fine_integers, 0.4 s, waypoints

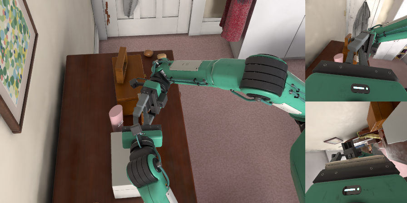R 652 -185 1403, 41 91 -6, -14 0 -99, 99. L 652 -214 1417, 3 -99 -16, -100 -3 -1, 16. Camera 645 340 2246, -3 -58 -81, -100 4 1
65213,-18481,140315,-15690,4451,-2254,9906,65163,-21371,141665,13451,-13162,11600,1585

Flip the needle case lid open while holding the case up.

65176,-18525,140318,-15691,4464,-2265,8925,66059,-23753,141540,13411,-13212,11699,1581
